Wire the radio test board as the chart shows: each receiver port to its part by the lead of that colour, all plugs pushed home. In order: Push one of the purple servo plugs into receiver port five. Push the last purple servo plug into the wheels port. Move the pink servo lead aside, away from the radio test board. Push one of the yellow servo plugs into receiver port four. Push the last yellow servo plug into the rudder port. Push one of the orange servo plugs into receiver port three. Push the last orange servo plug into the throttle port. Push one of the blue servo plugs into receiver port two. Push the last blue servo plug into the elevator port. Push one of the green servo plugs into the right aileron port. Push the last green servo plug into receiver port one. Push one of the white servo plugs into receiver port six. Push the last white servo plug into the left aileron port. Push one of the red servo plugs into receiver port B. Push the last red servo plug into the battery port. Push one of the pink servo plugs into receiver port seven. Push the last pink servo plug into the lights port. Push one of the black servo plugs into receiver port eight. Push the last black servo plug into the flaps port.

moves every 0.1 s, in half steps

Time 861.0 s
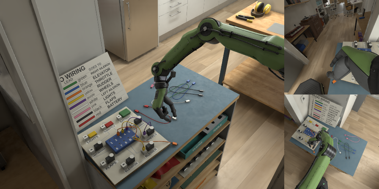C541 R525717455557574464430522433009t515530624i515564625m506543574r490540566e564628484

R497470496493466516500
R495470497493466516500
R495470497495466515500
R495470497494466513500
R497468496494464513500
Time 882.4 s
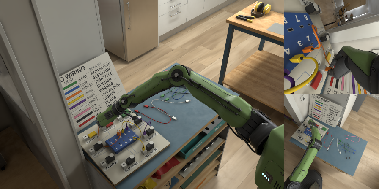C541 R439751479460578547424501435000t514536624i516557625m507545563r490543556e535671469

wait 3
Rt505529487i506472486m500500499
Rt502515495i502486495
Rt500499500i501500500m500500501
Rt500498500i500502500m500500501
Rt500498500i500503500
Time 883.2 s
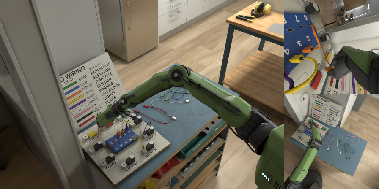C541 R439751479460579547424501435003t514534625i516558626m507545563r490543556e534671468

Rt500497500i499504500
Rt501496500i499504500m500500502r500499503
Rt501497500m500497504r500499505
Rt501499500m500499504r500499505
R502496500498498500500m500498505r500499505
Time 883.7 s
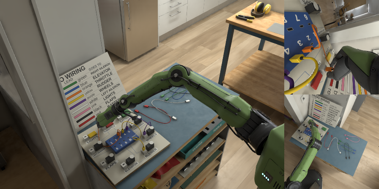C541 R438751479460579547424501435009t515530624i515563626m507543567r490542560e534671468

R504494499496496503500m499500506r500499505
R506486499490490502500r500499504
R506476497484486499500m500501504r500499503
R504466497481484496500
R505462493482482489500
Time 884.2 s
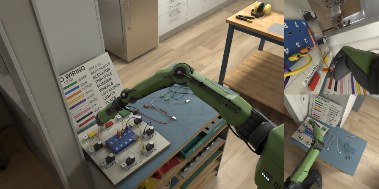C541 R439748479457582538429495429009t515530624i515564626m506543573r490540566e538672472

R506458491481482485500
R510454488482484481500
R510464490487488484500
hold
hold
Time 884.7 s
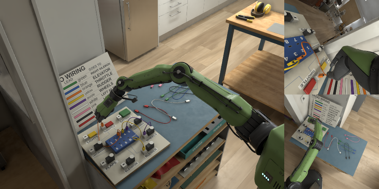C541 R441739476463591520439493421009t515530625i515564626m507543574r490540566e536669470

hold
hold
hold
R500484500498498498500
R500466500495496497500
R498442500493494495500
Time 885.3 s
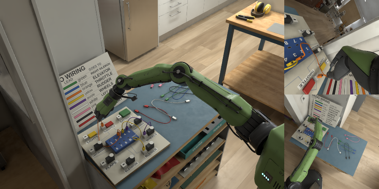C541 R441737476464592519439492421009t515530624i515564626m507543574r490540566e536668469

R498426500493492495500
R500418502493494495500
R500422502495494495500
R502450500
R500480498
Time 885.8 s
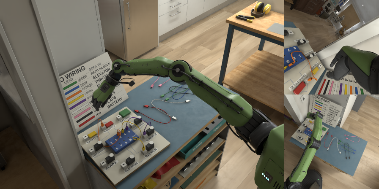C541 R441718476467594511444490418009t515530624i515564626m507543574r490540566e534664466

hold
hold
hold
R502500500
B497500500
B488500500
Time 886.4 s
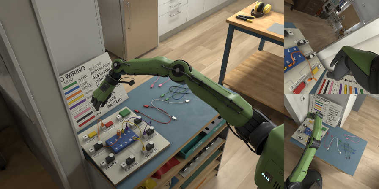C541 R441718476467594511444490418009t515530625i515564626m507543574r490540566e534664466

B474500500
B461500501
B450500503
B441500503
B435500502
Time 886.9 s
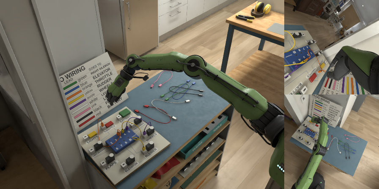C541 R460718485468594512443491418009t515530624i515564626m507543574r490540566e553664475

B433500501
B435500501
B439500501
B446500501
B455500500
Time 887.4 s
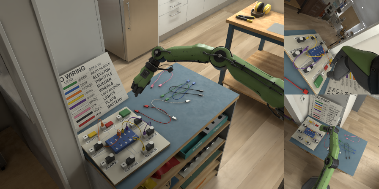C541 R489718499467594511444490418009t515530624i515564626m507543574r490540566e582664489

B467500500
B481500500
B494500498
B500500489
B501500475
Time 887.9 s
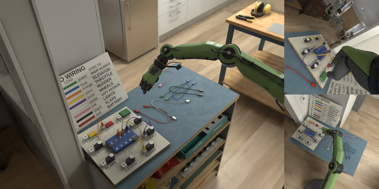C541 R497718504467594512443490418009t515530624i515564626m507543574r490540566e590663494

R503500504 B500500461
B500500449
R505498505 B500500440
B500500432
R500500500 B500500426
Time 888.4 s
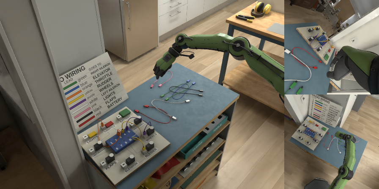C541 R519718537470594517429490430009t515530624i515564626m507543574r490540566e608664509

B500500421
B501500419
R502498500 B501500418
R500498498500502498500 B500500420
B500500425
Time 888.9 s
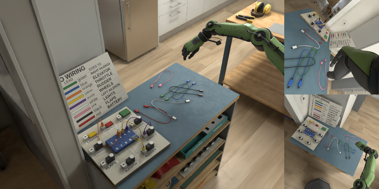C541 R563718578477594525412491453009t515530624i515564626m507543574r490540566e640664526

R502500498500500500500 B500500432
R500500498 B500500439
B500500449
R498498498 B500500461
R495498497 B500500474
